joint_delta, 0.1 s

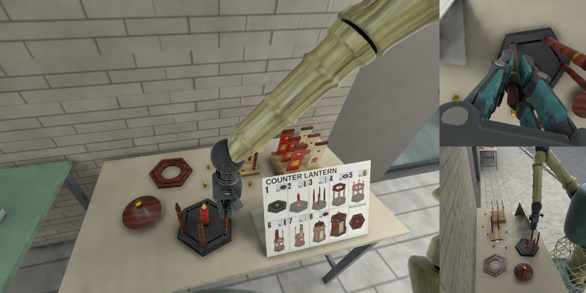R joints 138 16 38 136 -69 -37 87, 479 -42 203, 0 1 -100, 0 100 1, 11. Torso joints 681. Base. Head -3 40. Camera 134 -5 759, 76 -4 -65, -5 -100 0

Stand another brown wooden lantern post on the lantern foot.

R492488490498486514510489 B500500500
